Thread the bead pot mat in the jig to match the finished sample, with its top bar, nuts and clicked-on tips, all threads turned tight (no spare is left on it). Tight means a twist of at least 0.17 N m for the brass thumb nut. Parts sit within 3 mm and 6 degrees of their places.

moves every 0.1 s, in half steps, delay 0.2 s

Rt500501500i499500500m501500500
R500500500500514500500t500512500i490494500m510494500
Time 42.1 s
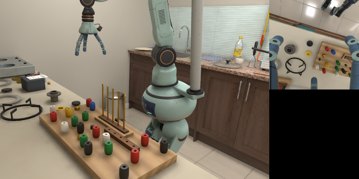C518 R440541527499600500547501412142t500418647i571541647m429541647e521456545

R500500500500536500500
R500500500500558500500t500510499i491495499m509495499
R500500500500576500500t500507499i491495499m509495499
R500500500500586500500t500506500i490495500m510495500
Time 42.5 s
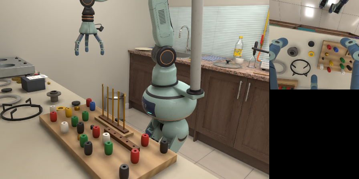C518 R440541527499600500530500405125t500429647i561535647m439535647e521456545

R500500500500592500500t500505500i490494500m510494500
R500500500500590500500t500506500i489494500m511494500
R500500500500590500500t500507500i490494500m510494500
R500500500500592500500t500508500i490494500m510494500
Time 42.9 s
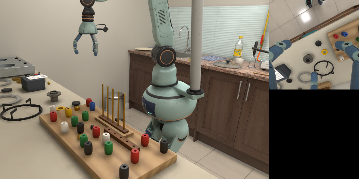C518 R440541527499600500466500406104t500437647i550529647m450529647e521456545

R500500500500590500500t500508500i490494500m510494500
R500500500500566500500t500509500i490494500m510494500
Rt500509500i490494500m510494500
R500500500498506499500t500511500i490494500m510494500
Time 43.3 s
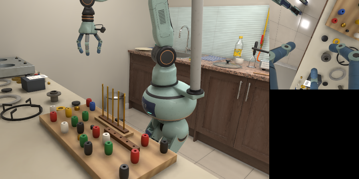C518 R440541527499600501415500448078t500446646i538522647m462522647e521456545

Rt500512500i496497500m504497500
Rt500512500i496498500m504498500
Ri499500500m501500500
Rt500505499i489494497m511494497
